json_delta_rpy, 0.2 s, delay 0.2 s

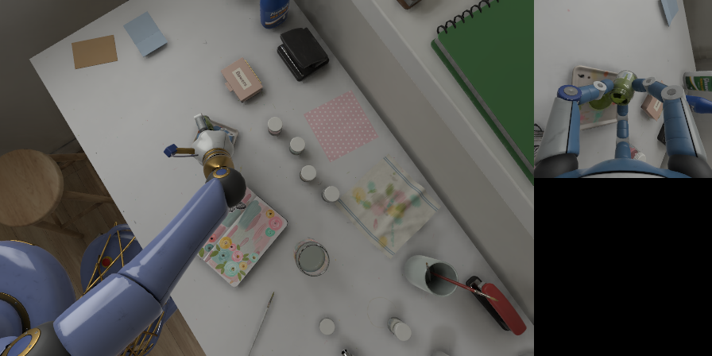R 578 -310 61, 57 42 -71, 80 -48 36, 31, tips 0 -24 145, 21 11 146, -20 11 145. Camera 405 -499 759, 12 3 -99, 20 -98 0

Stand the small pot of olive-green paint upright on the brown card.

{"arm": {"position": {"x": -1.2, "y": 2.5, "z": 9.1}, "rotation": {"roll": -6.4, "pitch": -0.8, "yaw": 9.5}, "grip": 0.11}}
